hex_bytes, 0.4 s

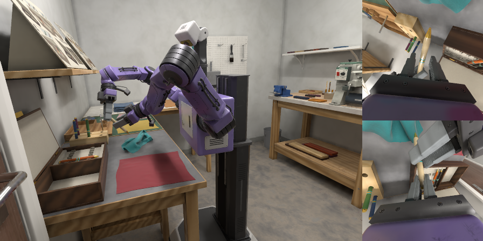R -349 201 880, -1 90 -44, 61 -34 -72, 12. L -307 232 890, -87 43 25, -12 31 -94, 36. Base. Camera 376, -1 26 97, 100 5 0

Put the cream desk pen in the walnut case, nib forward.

800800800800800800EEE800800800800800800EEB800800800
